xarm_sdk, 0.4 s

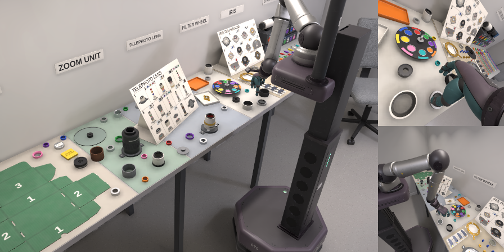R 394 -160 80, 1 1 -100, 74 -67 0, 72, tips 15 3 124, 24 90 125, 6 91 125, -10 40 66, -21 39 60. Base. Camera -527 1434 1056, 55 -61 -57, -73 -68 3
arm.set_servo_cartesian([393.5, -160.3, 79.5, 179.8, -0.6, 47.7])
arm.set_gripper_position(639)
arm.move_thumb(14.9, 3.1, 124.2)
arm.move_index(23.6, 90.1, 125.4)
arm.move_middle(5.9, 90.6, 125.5)
arm.move_ring(-9.7, 39.9, 66.0)
arm.move_little(-21.4, 38.7, 59.9)
base.move(0.0, 0.0, 0.0)

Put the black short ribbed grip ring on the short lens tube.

arm.set_servo_cartesian([386.0, -264.2, 63.4, 179.9, -0.3, 68.8])
arm.move_thumb(14.9, 3.2, 124.2)
arm.move_index(24.2, 90.2, 125.4)
arm.move_middle(5.9, 90.4, 125.5)
arm.move_ring(-9.7, 39.9, 65.9)
arm.move_little(-21.2, 38.7, 60.0)
base.move(0.0, 0.1, 0.0)
